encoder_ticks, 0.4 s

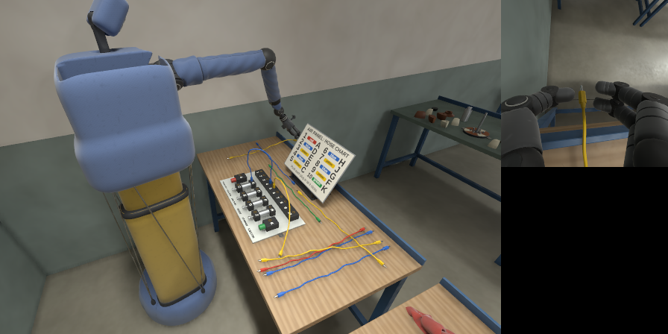R joints 45 97 -106 72 -41 -13 -94, 113 -1167 906, -29 -48 -83, -95 24 20, 31, tips 0 -27 158, 15 26 160, -15 26 160. Torso joints 924. Base. Camera -1199 84 1847, 70 -43 -57, -54 -84 -2
2565,3156,838,2872,1584,1905,976,31,0,-27,158,15,26,160,-15,26,160,924,0,0,2048

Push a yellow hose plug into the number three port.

2560,3143,834,2872,1582,1877,991,31,0,-27,159,15,26,160,-15,26,160,924,0,0,2049
